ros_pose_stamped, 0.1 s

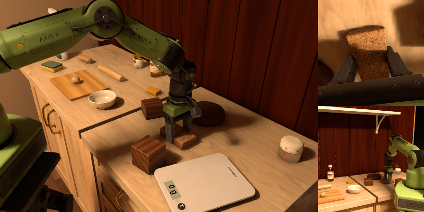R 286 -446 891, 0 0 -100, -71 70 0, 61. Camera -426 -474 1408, 86 11 -50, 12 -99 0
pose: {position: {x: 0.2856, y: -0.4456, z: 0.8908}, orientation: {x: -0.387, y: 0.922, z: 0.001, w: 0.001}}
gripper: {position: 0.0610}

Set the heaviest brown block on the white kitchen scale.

pose: {position: {x: 0.2855, y: -0.4456, z: 0.8942}, orientation: {x: -0.387, y: 0.922, z: 0.002, w: 0.001}}
gripper: {position: 0.0512}
